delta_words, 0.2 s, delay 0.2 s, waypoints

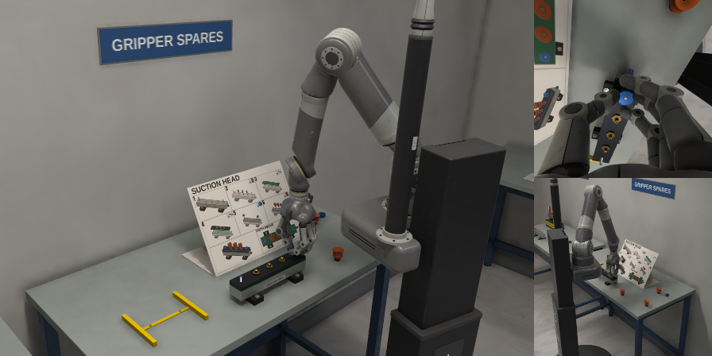R 119 856 1552, -1 100 1, 85 1 -52, 20, tips 0 -17 174, 30 3 173, 0 27 179, -30 4 173. Base. Camera 1799, 1 37 93, 100 -3 0

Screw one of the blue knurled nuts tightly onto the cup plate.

R right 2 down 1 near 5 ccw 1 open 6t500496499i500504500m500503499r500504500 B500500500
